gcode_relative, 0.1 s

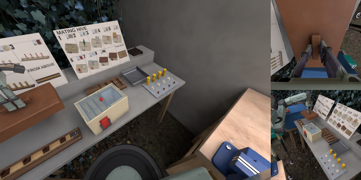R 578 376 236, -7 14 -99, -88 -47 -1, 23. Base. Camera 233 -21 548, 66 -18 -73, -26 -96 0

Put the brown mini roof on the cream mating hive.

G91 G1 X1.4 Y-27.7 Z1.4 A0.0 B0.0 C0.0 S20.5
